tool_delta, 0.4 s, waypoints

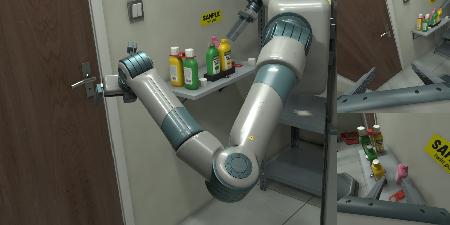R 272 516 2212, -66 74 -15, -22 0 98, 59. L -182 441 1204, -30 58 76, 95 11 29, 128. Base. Camera 682, -3 38 93, 100 9 0

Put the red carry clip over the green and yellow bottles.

R446536524452509547497 L500500500500500500500 B500500500
